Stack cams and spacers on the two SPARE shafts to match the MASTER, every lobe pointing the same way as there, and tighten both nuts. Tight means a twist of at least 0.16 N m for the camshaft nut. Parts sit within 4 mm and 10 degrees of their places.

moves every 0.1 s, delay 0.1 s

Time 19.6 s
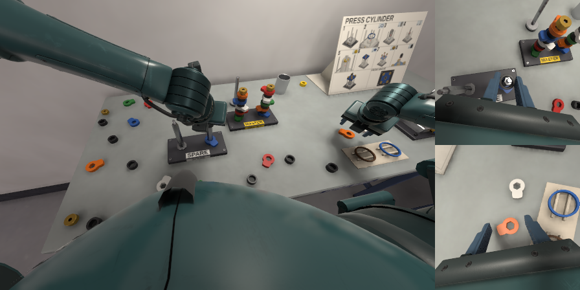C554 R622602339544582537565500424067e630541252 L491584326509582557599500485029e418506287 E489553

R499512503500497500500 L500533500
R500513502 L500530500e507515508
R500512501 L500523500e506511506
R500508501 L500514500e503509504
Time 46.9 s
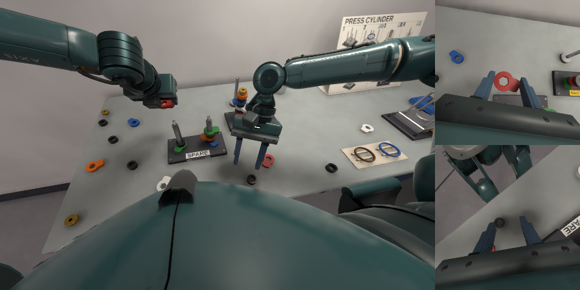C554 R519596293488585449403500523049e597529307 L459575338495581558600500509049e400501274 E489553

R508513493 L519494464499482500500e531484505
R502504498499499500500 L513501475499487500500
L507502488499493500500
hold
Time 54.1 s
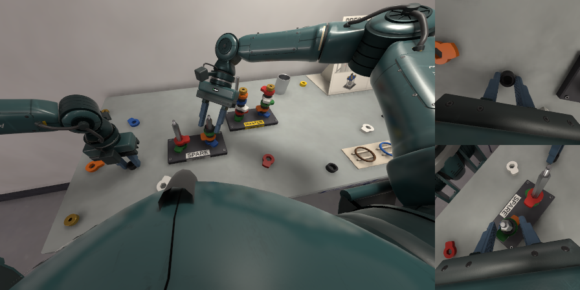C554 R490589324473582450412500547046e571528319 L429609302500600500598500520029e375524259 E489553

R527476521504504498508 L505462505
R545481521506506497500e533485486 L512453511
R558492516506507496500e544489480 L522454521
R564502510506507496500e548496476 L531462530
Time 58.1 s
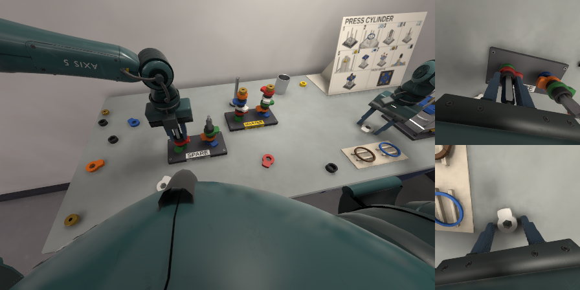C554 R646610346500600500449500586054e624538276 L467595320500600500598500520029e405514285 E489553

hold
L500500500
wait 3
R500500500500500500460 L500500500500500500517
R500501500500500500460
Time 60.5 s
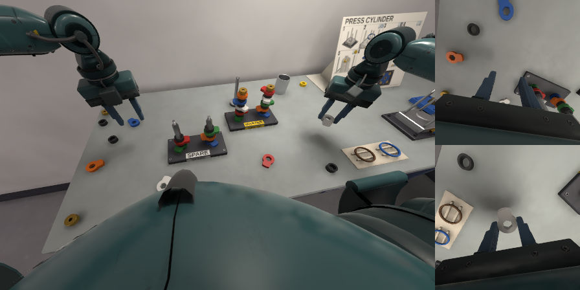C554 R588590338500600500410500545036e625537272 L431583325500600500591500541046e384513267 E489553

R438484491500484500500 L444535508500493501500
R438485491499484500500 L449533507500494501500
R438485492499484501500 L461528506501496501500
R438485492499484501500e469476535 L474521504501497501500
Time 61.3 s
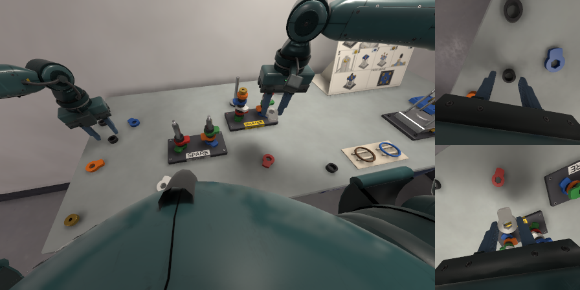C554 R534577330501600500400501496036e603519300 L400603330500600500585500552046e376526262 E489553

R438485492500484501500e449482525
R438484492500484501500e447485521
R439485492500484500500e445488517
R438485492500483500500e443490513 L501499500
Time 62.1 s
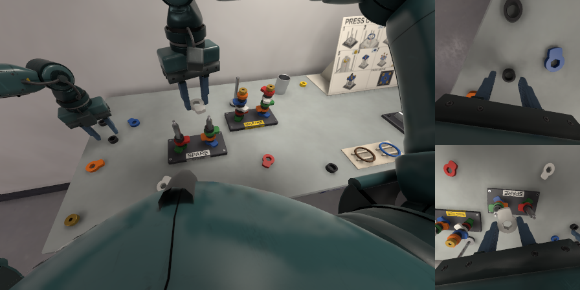C554 R480564322501600500414500449036e555508315 L400603330500600500585500552046e376525262 E489553

R471523497500488501500
R489526500501493501500
R499516501501497500500
hold
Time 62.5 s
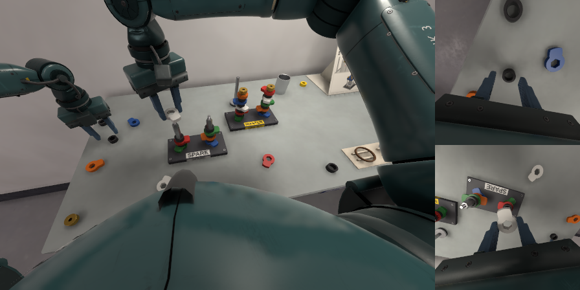C554 R466572320500600500425500434036e542512316 L400603329500600500585500552046e376525262 E489553

R500500501500500500500
hold
R501504501
R500512501
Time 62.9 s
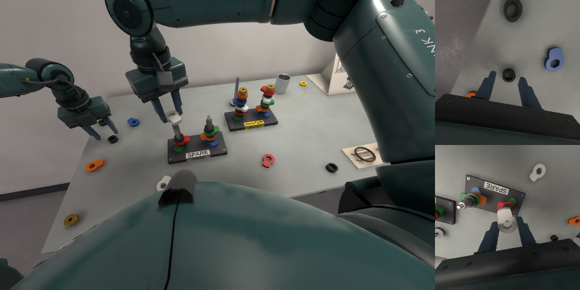C554 R466573320500600500425500433036e541513316 L400603329500600500585500552046e376525262 E489553

R500519501500499500500
R500519501
R500518501 L501502500
R500520500e498507502 L503507499
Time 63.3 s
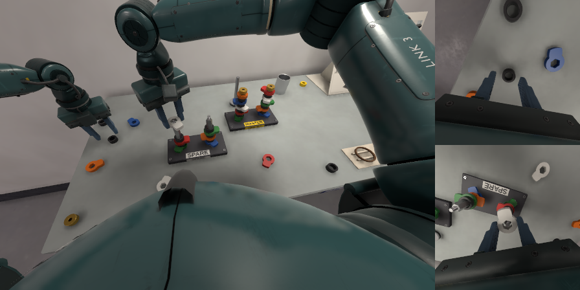C554 R466580321500600500426500433036e541516317 L400603329500600500585500553046e376525262 E489553

R500525502e498507502 L504512499
R500524502 L503513499
R500521502 L501511500
R500515502 L500508500
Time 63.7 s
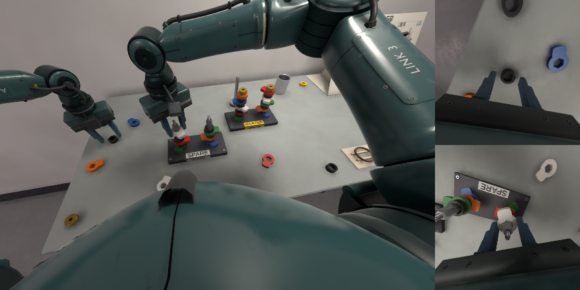C554 R466589321500600500426500433036e540520319 L402607329500600500585500553046e377526263 E489553

R500509502 L500505500
hold
hold
hold
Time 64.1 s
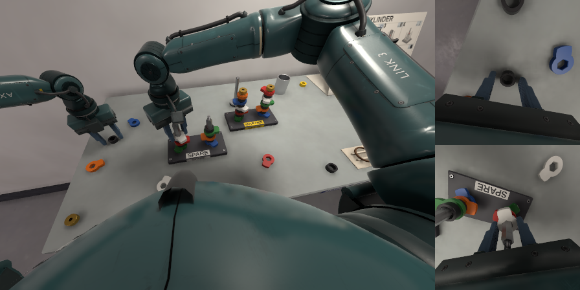C554 R466593321500600500426500433036e540522319 L402609329500600500585500553046e377527264 E489553

hold
hold
L499500501
hold
hold
R500500500500500500500
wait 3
R500500500500500500518
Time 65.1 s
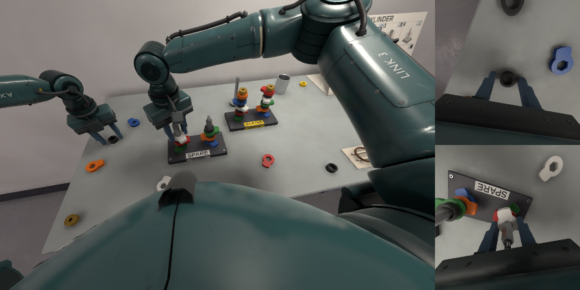C554 R466593320500600500426500433036e540522319 L402609329500600500585500553046e377527263 E489553

hold
hold
R500500500
hold
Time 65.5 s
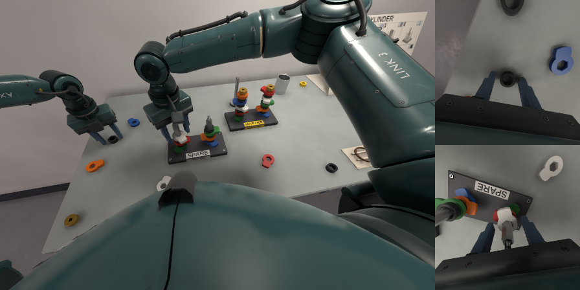C554 R466593320500600500426500433054e540522319 L402609329500600500585500553046e377527263 E489553

R500488500499503499500
R500470500498507498500
R498456491495512496500
R496450476492517494500e489476490
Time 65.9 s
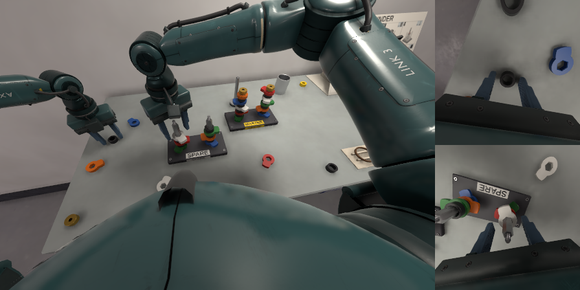C554 R466587321501600498423500436054e540520318 L402609329500600500585500553046e377527263 E489553

R492463458491519494500e486479490
R488486442491520495500e483489492
R486510437491520496500e482501496
R487526440490519496500e482511499
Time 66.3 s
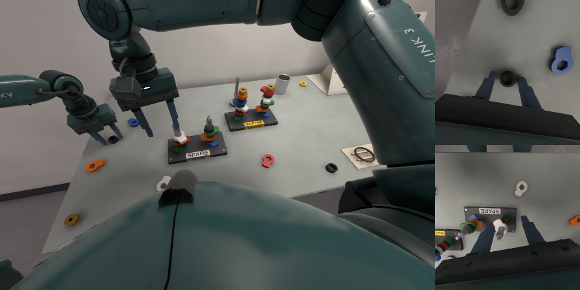C554 R463573304506599485408500460054e535512315 L402609329500600500585500553046e377527263 E489553

R490542454490517497500e486521503
R494556473492515499500e490530506
R497557489494512500500e495531507
R499548496495508500500e498528506
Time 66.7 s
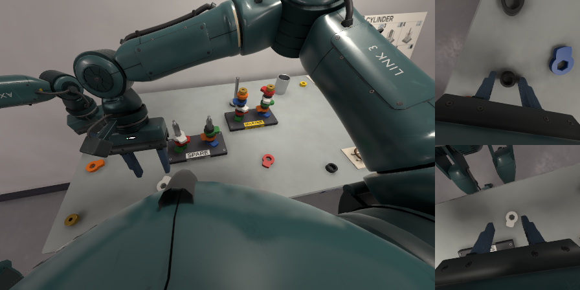C554 R459589284505596471401501485054e528520315 L402609329500600500585500553046e377527263 E489553

R499530499497505500500
R500513500
hold
hold
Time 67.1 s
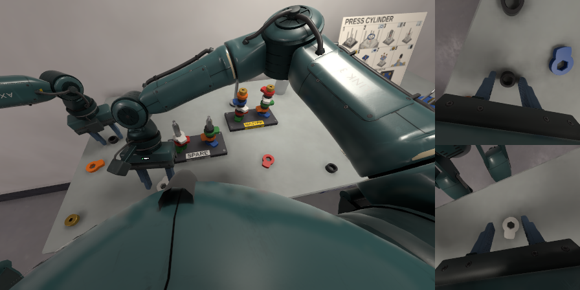C554 R458603283503594466400500493054e527528317 L402610329500600500585500553046e377527263 E489553

R499500501
R498505502
R497510502
R498513501
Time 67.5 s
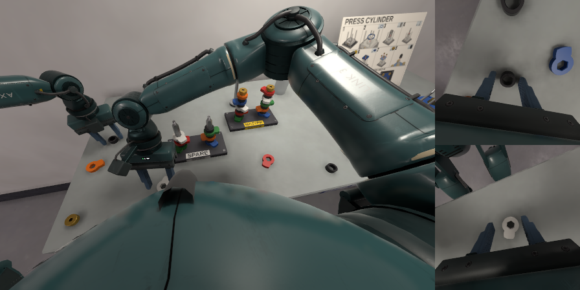C554 R458604283503594466400500493054e527529317 L402610329500600500585500553046e377527263 E489553

R499513501
R499510501
R500506500500500500460
R500503500500500500460
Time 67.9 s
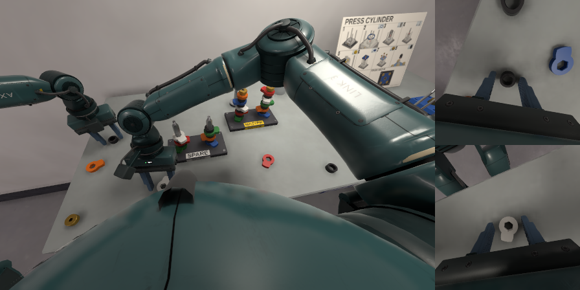C554 R457609284503594466400500493054e526532317 L402610329500600500585500553046e377527263 E489553

R500501500500500500460
R500500500500500500460
hold
hold
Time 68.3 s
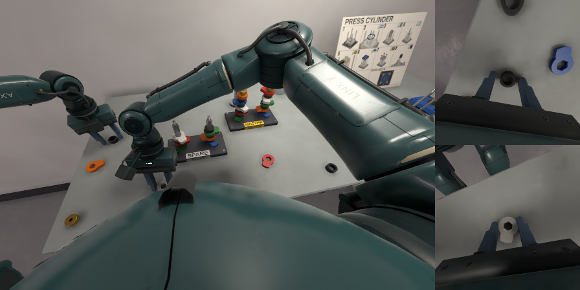C554 R457610284503594466400500493037e526533317 L402610329500600500585500553046e377527263 E489553

R500498500500498500500
R501487500500488500500
R501474500500477500500
R502464500500467500500e489484493
R504459502500460500500e486482491
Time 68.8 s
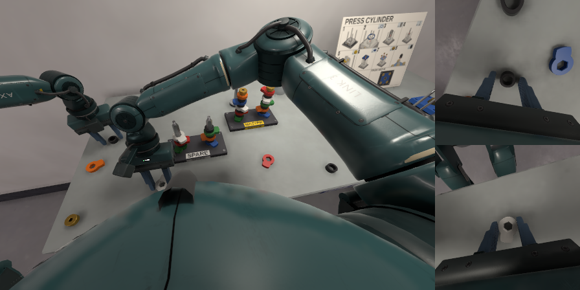C554 R457604284508594467403500476037e524531316 L402610329500600500585500553046e377527263 E489553

R507459506500457500500e488482491
R510463511500455499500e491483492
R514469516500454499500e497486495
R517476521499454500500e503487498
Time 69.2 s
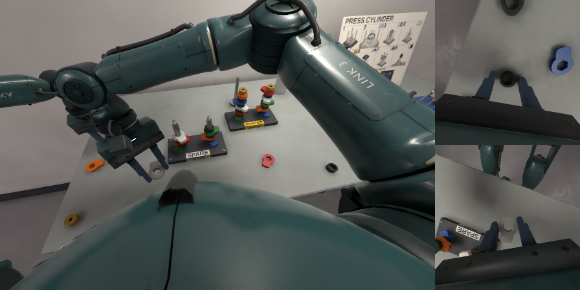C554 R460587287526594479436500423037e519523312 L402609329500600500585500553046e377527263 E489553

R521482526499454500500e510487501
R523485529500454500500e516483502
R523488531501454500500e521480502
R523489532501454500500e527484504
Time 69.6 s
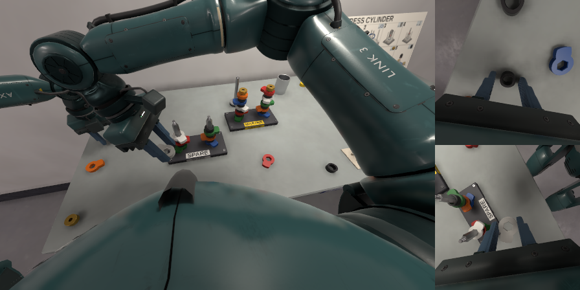C554 R469578297534594499500500400037e524517313 L402610329500600500585500553046e377527263 E489553

R523490532500455499500e532490506
R523490532500455499500e537494507
R523490531500455500500e542497507
R522490530500455500500e546499506
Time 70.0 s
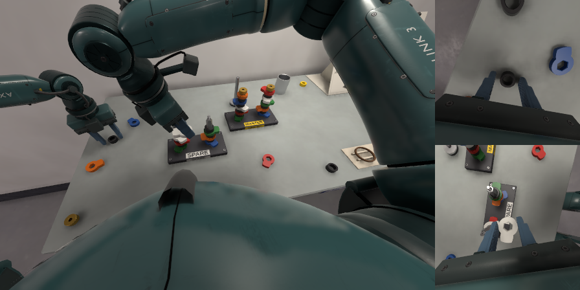C554 R479574311526594522563500422037e538511315 L402609329500600500585500553046e377527263 E489553

R521492529500455500500e548503504
R519495527500457499500e547506502
R514500520500464499500
R508504512500474500500
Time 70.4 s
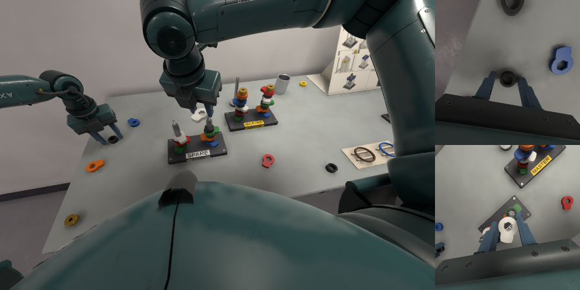C554 R488570324507594533597500478037e558513317 L402610329500600500585500553046e377527263 E489553

R504505506500485500500
hold
hold
hold
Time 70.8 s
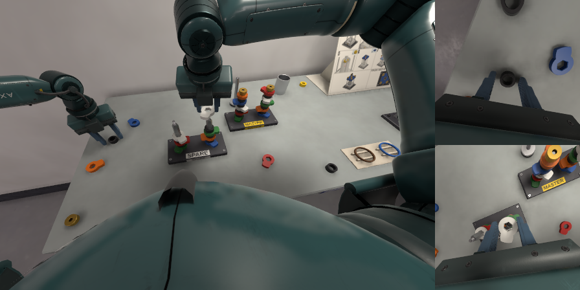C554 R490572327499594534600500503037e566516317 L402610329500600500585500553046e377527263 E489553

R500510500
R501520500500500500500
R501522500
R501519500
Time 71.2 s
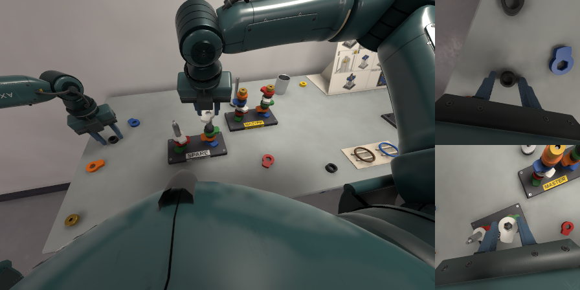C554 R490576327499594534600500503037e565518318 L402610329500600500585500553046e377527263 E489553

R500517500
R500519501
R500515501
R500510501
